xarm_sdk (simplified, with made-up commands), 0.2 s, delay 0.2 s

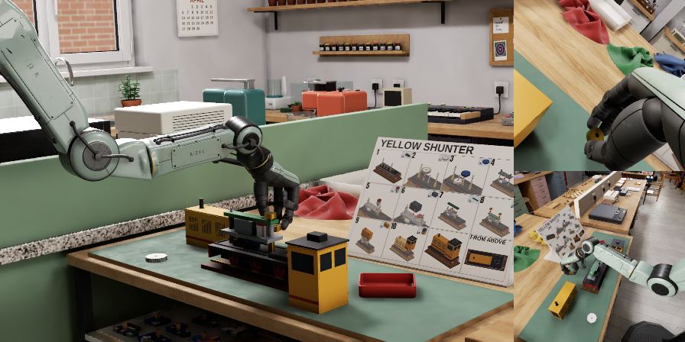R 711 -199 86, 4 0 -100, 100 -3 4, 15, tips 19 36 148, 31 70 150, 8 72 150, -13 51 67. Camera -829 -1331 532, 78 60 -17, 60 -80 -4
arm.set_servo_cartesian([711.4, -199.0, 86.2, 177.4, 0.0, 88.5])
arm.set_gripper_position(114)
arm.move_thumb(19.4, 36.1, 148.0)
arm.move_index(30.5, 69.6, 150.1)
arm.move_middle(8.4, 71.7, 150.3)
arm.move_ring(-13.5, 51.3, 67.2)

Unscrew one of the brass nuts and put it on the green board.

arm.set_servo_cartesian([714.2, -198.9, 33.9, 176.9, 0.4, 81.2])
arm.set_gripper_position(7)
arm.move_thumb(19.6, 46.7, 145.0)
arm.move_index(29.5, 64.6, 148.5)
arm.move_middle(7.9, 65.4, 148.0)
arm.move_ring(-13.5, 51.3, 67.1)
